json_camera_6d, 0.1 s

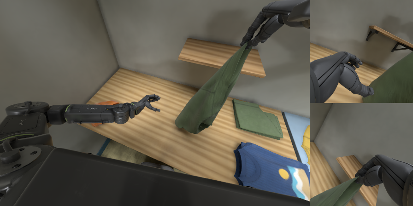R 250 -163 279, -2 29 96, 0 -96 29, 0, tips 11 33 105, 19 41 105, 4 47 106, -11 39 102, -24 40 92. L 19 5 557, 91 25 34, -2 82 -57, 65, tips 13 0 104, 17 -79 105, 3 -78 105, -11 -78 102, -23 -80 90. Base. Head 10 55. Camera 744, 0 -57 -82
{"right": {"position": [0.250, -0.163, 0.279], "rotation": [-1.000, -0.009, -0.018, 0.003, -0.957, 0.289], "gripper": 0.000, "thumb": [0.011, 0.033, 0.105], "index": [0.019, 0.041, 0.105], "middle": [0.004, 0.047, 0.106], "ring": [-0.011, 0.039, 0.102], "little": [-0.024, 0.040, 0.092]}, "left": {"position": [0.019, 0.005, 0.557], "rotation": [0.422, -0.509, -0.750, -0.016, 0.823, -0.567], "gripper": 0.065, "thumb": [0.013, 0.000, 0.104], "index": [0.017, -0.079, 0.105], "middle": [0.003, -0.078, 0.105], "ring": [-0.011, -0.078, 0.102], "little": [-0.023, -0.080, 0.090]}, "base": [0.000, 0.000, 0.000], "head": [0.176, 0.962]}

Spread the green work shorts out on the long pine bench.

{"right": {"position": [0.249, -0.175, 0.275], "rotation": [-0.996, -0.093, 0.016, 0.093, -0.940, 0.330], "gripper": 0.000, "thumb": [0.016, 0.064, 0.090], "index": [0.015, 0.025, 0.097], "middle": [0.004, 0.038, 0.101], "ring": [-0.011, 0.039, 0.102], "little": [-0.023, 0.040, 0.092]}, "left": {"position": [0.020, 0.006, 0.552], "rotation": [0.423, -0.516, -0.745, 0.001, 0.823, -0.568], "gripper": 0.066, "thumb": [0.013, 0.000, 0.104], "index": [0.017, -0.079, 0.105], "middle": [0.004, -0.078, 0.105], "ring": [-0.010, -0.078, 0.102], "little": [-0.023, -0.079, 0.090]}, "base": [0.000, 0.000, 0.000], "head": [0.176, 0.960]}
